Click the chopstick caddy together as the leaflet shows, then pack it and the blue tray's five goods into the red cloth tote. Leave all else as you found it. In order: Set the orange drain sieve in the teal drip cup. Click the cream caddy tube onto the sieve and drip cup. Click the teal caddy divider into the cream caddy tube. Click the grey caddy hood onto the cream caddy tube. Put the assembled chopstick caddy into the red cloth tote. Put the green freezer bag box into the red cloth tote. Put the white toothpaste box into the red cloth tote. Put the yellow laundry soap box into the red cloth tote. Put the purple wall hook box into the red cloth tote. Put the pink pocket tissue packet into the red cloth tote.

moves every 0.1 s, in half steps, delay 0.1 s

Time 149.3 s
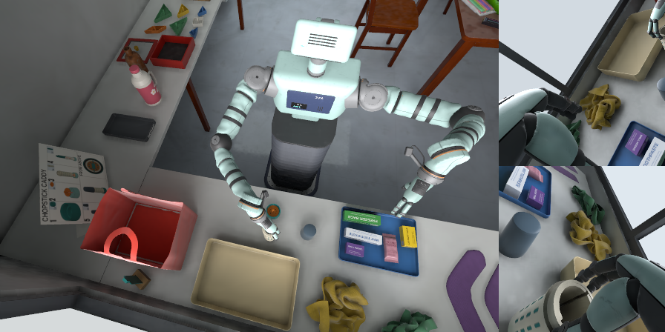C565 R503753295500600500564500423051t513507606i523569606m503572606e455714377 L608697306500600500552500585081t513510603i518411604m503410605e672680371

R511412521500512500500
R519412537500522500500
R519432552500528500500
R517456564500534500500
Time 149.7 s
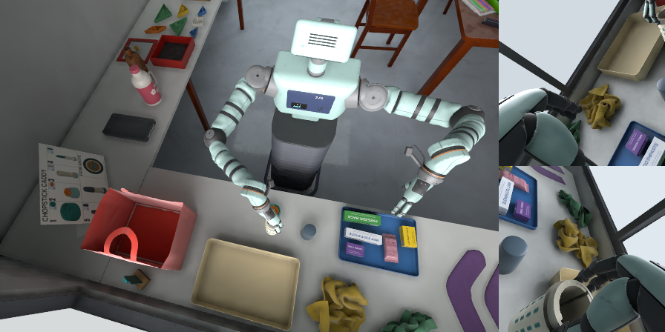C565 R506736300500600500555500416051t513507606i523569606m503572606e450705377 L608697306500600500552500585081t513510603i518411604m503410605e672680371

R511482568500536500500
R507506569500536500500
R501532566501536498500
R495550560503534499500
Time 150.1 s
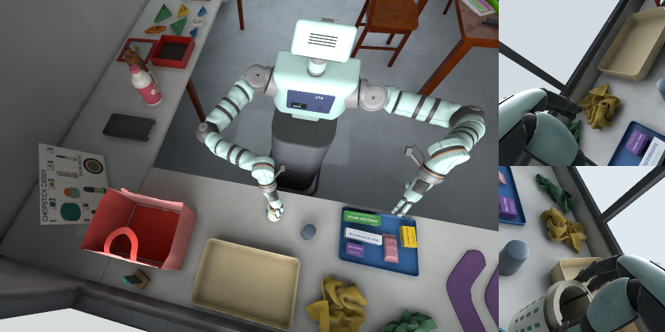C565 R509734314499600499530499405051t513507606i523569606m503572606e444700382 L608697306500600500552500585081t513510603i518411604m503410605e672680371

R492554544502526501500
R490548526500516500500
R493528512
hold
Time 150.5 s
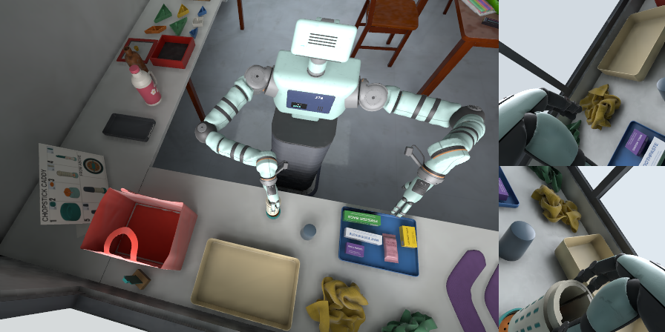C565 R507746322500600499513499401051t513507606i523569606m503572606e441705385 L608697306500600500552500585081t513510603i518411604m503410605e672680371

hold
hold
R502512501503500499500
R504528501503500497500
R504530501
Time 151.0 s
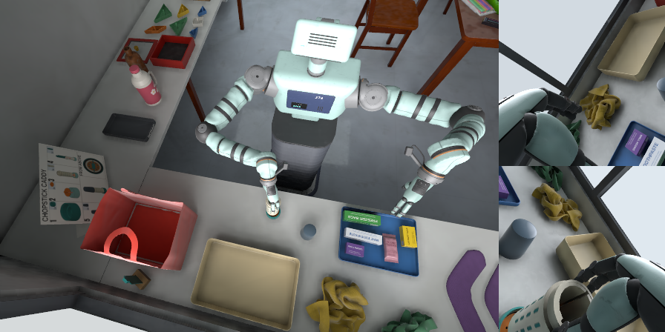C565 R507747322500600500513500401051t513507606i523569606m503572606e441706386 L608697306500600500552500585081t513510603i518411604m503411605e672680371

R499522502
R499518504
R499516502
R499516502
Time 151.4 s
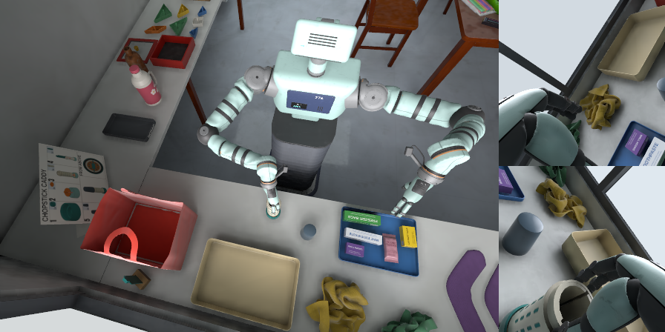C565 R508754322501600501513501401051t513507606i523569606m503572606e441710386 L608697306500600500552500585081t513510603i518411604m503410605e672680371

R497514501
R497512501
R497518501
R497524501
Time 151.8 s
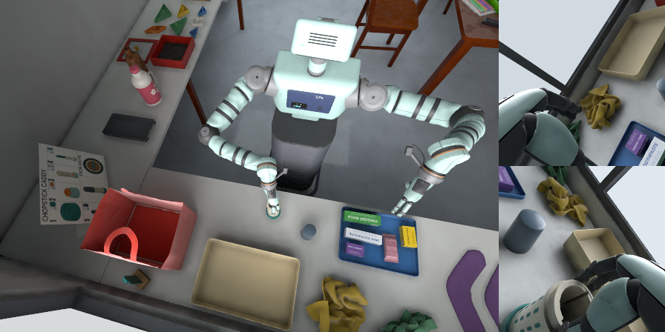C565 R508756322501600500514500401051t513507606i523569606m503572606e442712387 L608697306500600500552500585081t513510603i518411604m503410605e672680371

R497530501
R496530501m500491499
R497500497500500500500t501521499
Ri499491499
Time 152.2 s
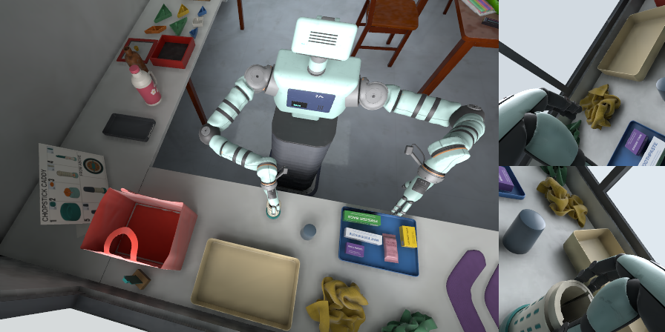C565 R508756322501600500513500401051t512507606i523568606m503571605e442712387 L608697307500600500552500585081t513510603i518411604m503410605e671681370

R498502499
hold
L500496506
hold
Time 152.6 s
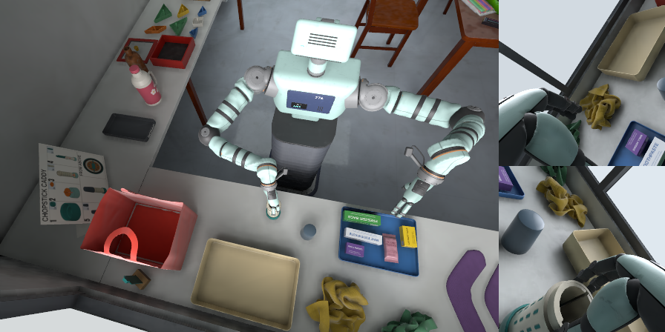C565 R508756321501600500514500401051t512506606i523569606m503571606e442712386 L608697306500600500552500585081t513510603i518411604m503411605e671681371

R499500502
R497498501
R497496501
R498496506
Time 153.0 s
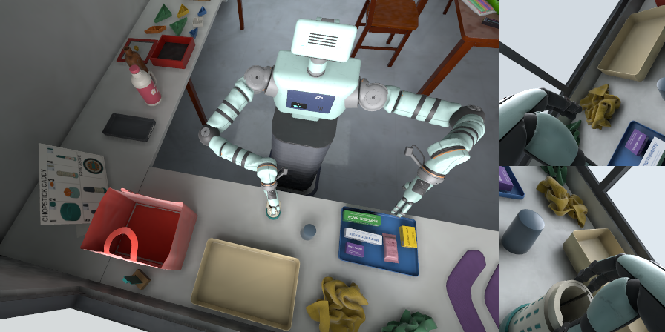C565 R508756321501600500514500401051t512507606i523569606m503572606e442712386 L608697306500600500552500585081t513510603i518411604m503411605e672681371

R497494509501500498500
R497482508
R499466504
R499472504
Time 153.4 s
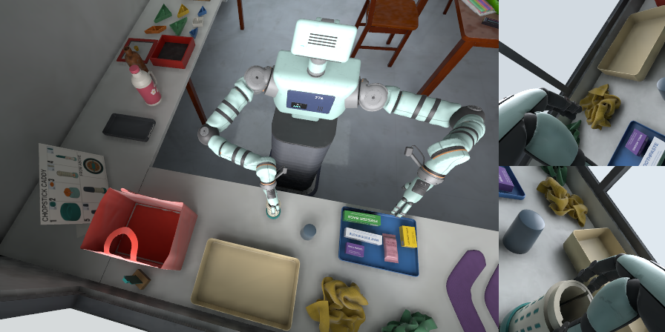C565 R508755322502600501513501401051t512507606i523569606m503572606e441711387 L608697306500600500552500585081t513510603i518411604m503411605e672681371

hold
R499494502
hold
hold
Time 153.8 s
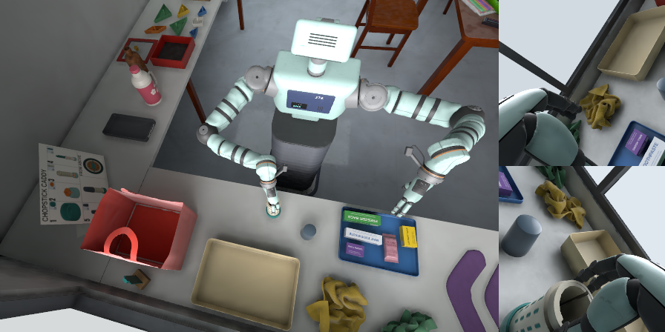C565 R508751322502600501514501401051t512507606i523569606m503572606e441709386 L608697306500600500552500585081t513510603i518411604m503410605e672680371

R501510503
R501522503
R499520502499500502500
R499512502
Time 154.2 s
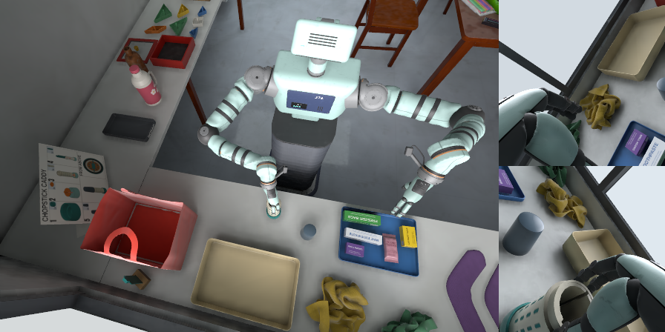C565 R508755322501600501514501401051t512507606i523569606m503572606e441711387 L608697306500600500552500585081t513510603i518411604m503410605e672681371

hold
R499498504
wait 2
Rt499500500i501507500m500507500
Rt497481496i501508500m500514500
